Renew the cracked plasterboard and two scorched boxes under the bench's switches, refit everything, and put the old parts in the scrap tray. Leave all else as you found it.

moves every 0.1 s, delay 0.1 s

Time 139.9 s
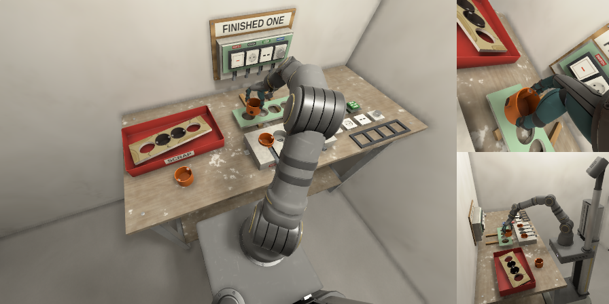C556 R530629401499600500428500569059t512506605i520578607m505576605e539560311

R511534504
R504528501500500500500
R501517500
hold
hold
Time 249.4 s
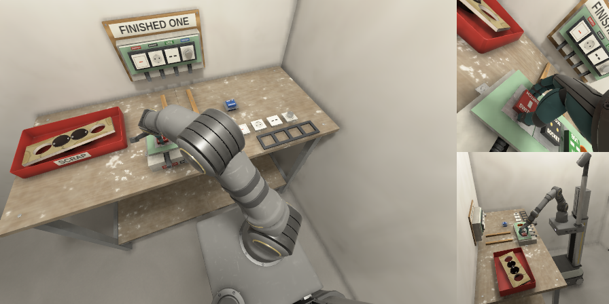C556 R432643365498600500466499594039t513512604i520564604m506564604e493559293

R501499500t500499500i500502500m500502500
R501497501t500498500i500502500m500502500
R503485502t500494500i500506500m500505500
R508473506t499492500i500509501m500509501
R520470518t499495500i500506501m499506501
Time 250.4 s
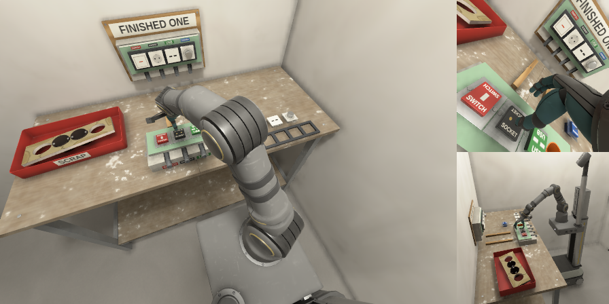C556 R447633378499600499467500594056t513505604i520573605m505574605e502555296

R550500545
R550500545
R551500544
R551500544
R550499545
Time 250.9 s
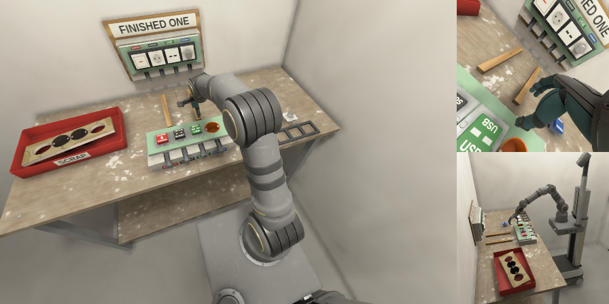C556 R466633395499600499467500594056t513505604i520573605m505574605e510557306

R550499545501500499500
R550500545
R550501544
R550503544
R549506543
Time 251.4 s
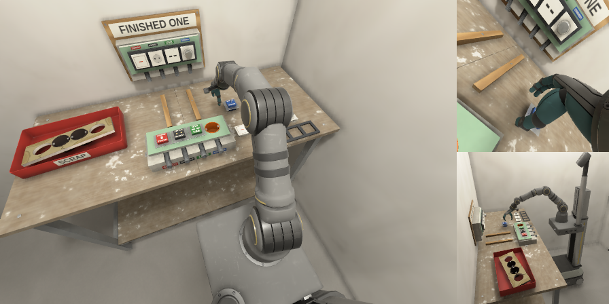C556 R487633413500600500466500594056t513505604i520573605m505574605e519564317

R542516537
R534527530500501500500
R521532518
R511529509
R503518503
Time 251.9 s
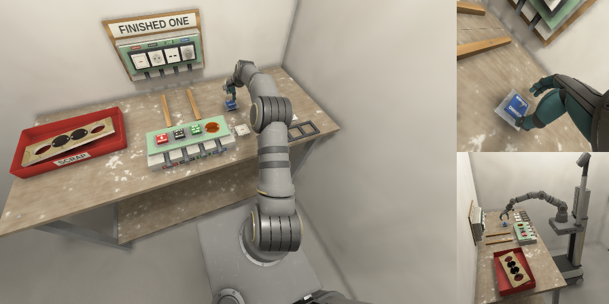C556 R504642428500600499467501594056t513505604i520573605m505574605e526578328

R500509500
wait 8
R500500500
hold
hold
R498507500500499500500
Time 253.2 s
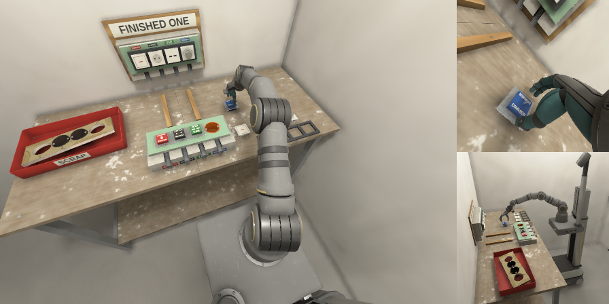C556 R504646429500600500467500594056t513505604i520573605m505574605e526580330

R497514500
R497519500
R499517500
R500510500
hold
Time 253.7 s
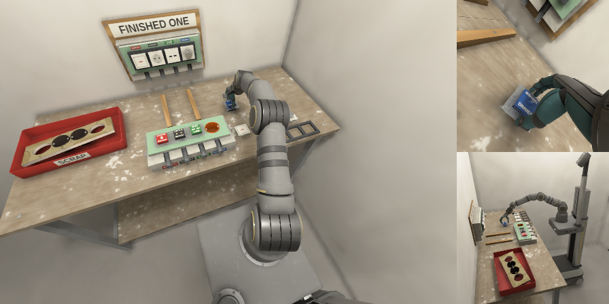C556 R503651429500600500466500594056t513505604i520573605m505574605e526582331

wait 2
Rt500504500i500496500m500497500
Rt500507500i500494500m500495500
Ri500494500m500495500
Rt500506500i500495500m500495500
Rt500504500i500495500m500495500
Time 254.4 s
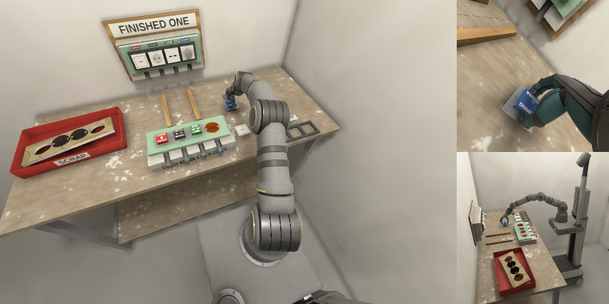C556 R503652429500600500466500594046t513510604i520568605m505569605e526582331

Rt500504500i500495500m500495500
Rt500501500i500500501m500499500
Rt501515498i499494499m500494498
Rt502529493i499487498m500488496
Rt503537487i498482495m499483494
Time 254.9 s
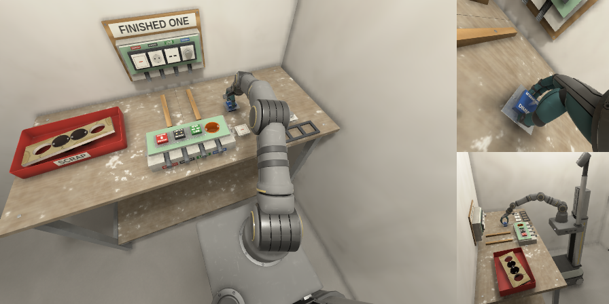C556 R503652429500600500466500594041t513513604i520565606m505566605e526582331

hold
Rt504537487i498480495m499481494
hold
Ri499479495
hold
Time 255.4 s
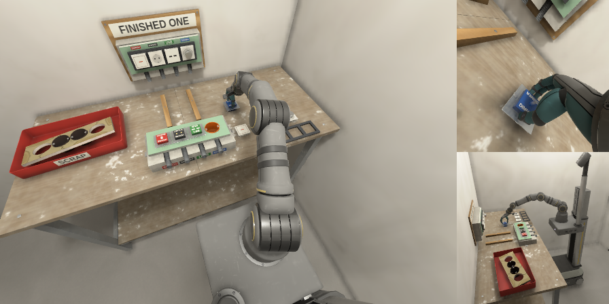C556 R503652429500600500466500594038t513515605i519565605m505565605e526582331

hold
R500483499
R499466497
R495449489
R490445478
R484452463t503537486i498480495
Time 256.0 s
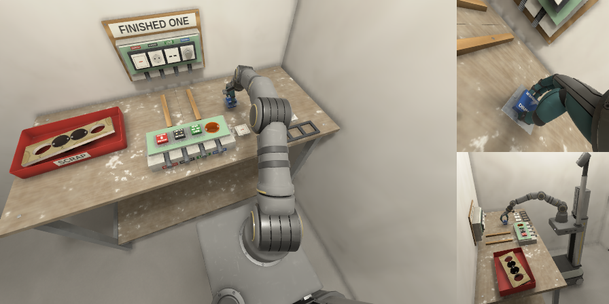C556 R503643428500600500467500594038t513514605i520564605m505565605e526578329

R479463451
R475478442
R473488438
R471496436
R471499436
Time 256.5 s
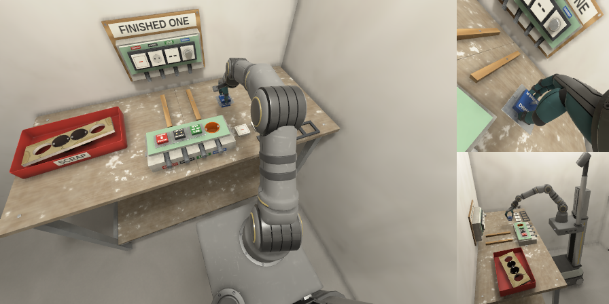C556 R494629409500600500467500594038t513514605i519565605m505565605e523559312

R473502439
R476505444
R482512460499499500500
R490517477
R496515491
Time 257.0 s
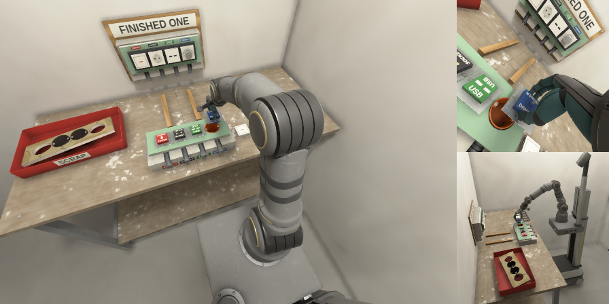C556 R483630384500600500466500594038t513514605i519565605m505565605e521550294

hold
R500502500
hold
Rt502537486i499480495
hold
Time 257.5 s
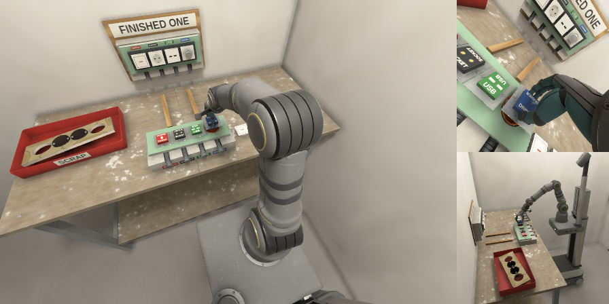C556 R482634382500600500466500594038t513514605i519565605m505565605e520550294

hold
R499500502
R498500503500499500500
R498503503
R499506502
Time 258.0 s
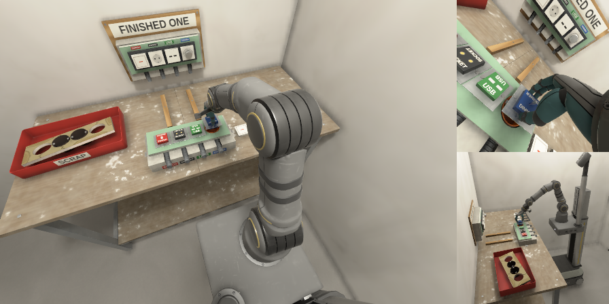C556 R482634382500600500465500594038t512515604i520564605m505565605e520550295

R500510501
R501512500
R501514500
R501514500
R501513501
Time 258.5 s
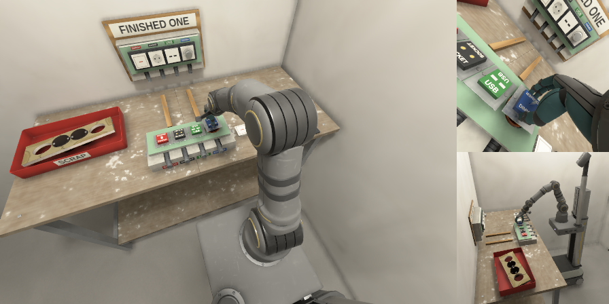C556 R482638382500600500465500594038t512514604i520564605m505565605e519551297

R500509501
R500505500
R500503500
hold
R501500501
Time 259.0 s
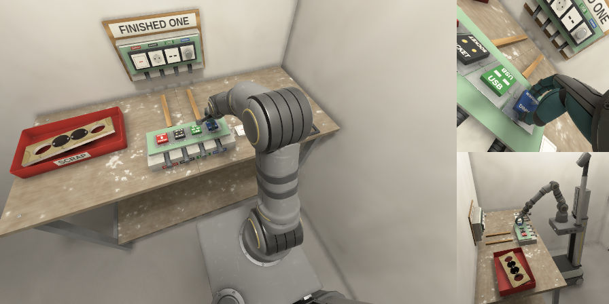C556 R482642382500600500465500594038t512514604i520564605m505565605e518552299

hold
R501500501
R501502501
R501505501
R501508501
R501511501
R501513501
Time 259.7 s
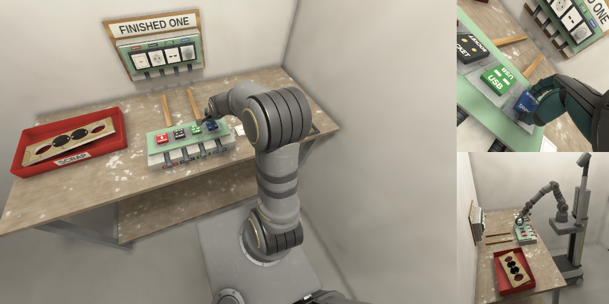C556 R482642383500600500465500594038t512514604i520564605m505565605e518552299

R501514501
R501514501
R501514501
R501515501
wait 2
R501511500t503530491i499487497m500487496
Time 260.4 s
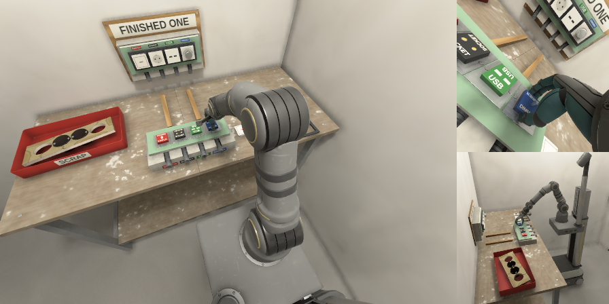C555 R481643384500600501465499594038t512513604i520563605m505563604e518552301

R501508500t501511498i500496499m500496499
R501504500t500499500i500501500m500501500
R502501500i500502500
R501500500t500499500i500502500m500502500
R501497500t500499500i500502500m500502500
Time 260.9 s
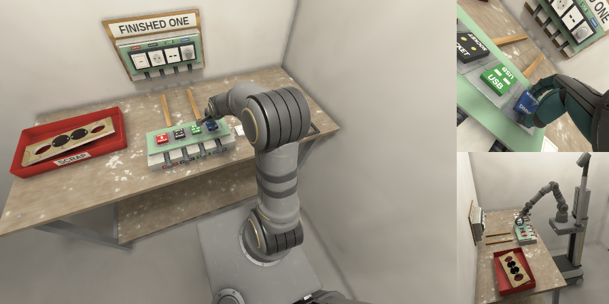C556 R482643383500600500465500594041t512510604i520564604m505565604e518552299

R502483500t500494500i500506501m500506501
R506468502t500490500i500512501m500511501
R521461507t501488500i500515501m500516501
R538466512t501486500i500514500m500517500
R554478516500501500500t501488499i500510500m500513500
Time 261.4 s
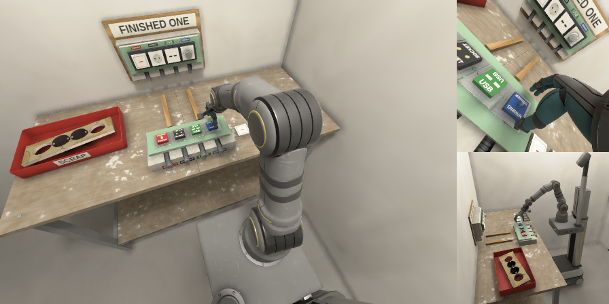C556 R485633384500600500465500594068t512499604i520579606m505579605e521550296

R563490517i500508499
R567497515
R568500512
R569500507
R569500502
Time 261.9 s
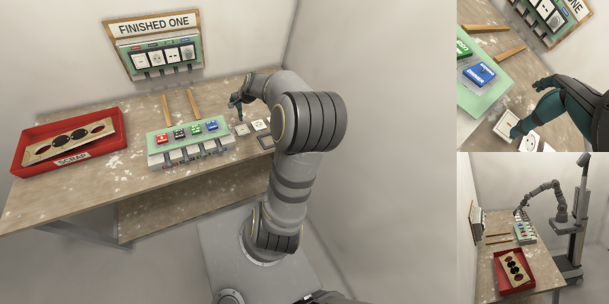C556 R511629390500600500466500594081t513490603i520589604m505589605e529550295

R569500498
R569500494
R568500492500501500500
R568500490
R567502489
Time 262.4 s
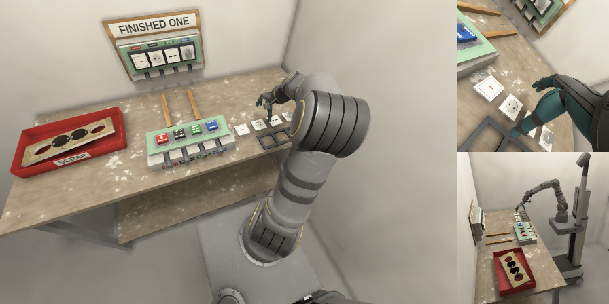C556 R540629388500600500466500594081t513490603i520589604m505589605e536550295

R567506489
R561519489
R553532490
R538546493
R524551496
